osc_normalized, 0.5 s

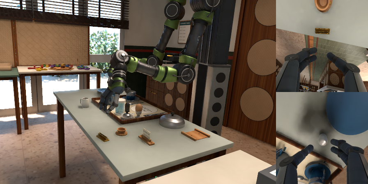R 488 -453 85, 0 0 -100, -54 -84 0, 45, tips 0 -31 145, 12 31 147, -12 31 147. L 569 351 151, 41 7 -91, -41 91 -11, 26, tips 0 22 145, 12 -21 146, -12 -21 147. Base. Camera 611 1277 448, -19 -96 -23, -98 18 5

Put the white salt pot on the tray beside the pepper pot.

[0.001, -0.002, -0.001, 0.000, 0.000, 0.000, 0.28, 0.000, 0.000, 0.000, 0.000, 0.000, 0.000, 0.000, 0.000, 0.000, 0.031, -0.035, -0.089, 0.235, 0.158, -0.492, 0.59, 0.000, 0.000, 0.000, 0.000, 0.000, 0.000, 0.000, 0.000, 0.000, 0.000, 0.000, 0.000]
